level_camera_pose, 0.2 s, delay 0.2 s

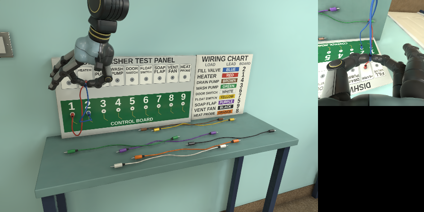R -241 190 716, -39 87 30, -88 -26 -39, 4, tips 0 -17 159, 30 96 176, 0 11 161, -30 96 176. Camera 450, 1 34 94, 100 -3 0
R440547429461587530412474461004t500500500i500500500m500500500r500500500

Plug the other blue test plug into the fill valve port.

R423547441472590534412490454000t500518488m500473480
